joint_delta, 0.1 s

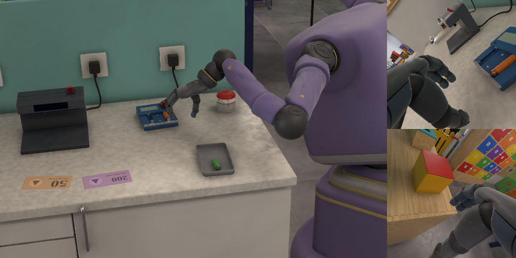R joints 141 7 -74 99 -92 106 -89, 479 31 263, 0 0 -100, 100 0 0, 83, tips 17 -11 104, 26 92 107, 7 92 107. L joints -41 67 78 134 48 -92 65, 424 561 76, 11 14 -98, -63 -75 -18, 54, tips 17 -6 105, 26 -75 106, 7 -75 106. Torso joints 122. Camera -618 1953 915, 52 -72 -46, -82 -57 -3

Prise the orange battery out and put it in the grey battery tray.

L504606442485460493605501t500500500i500500500m500500500
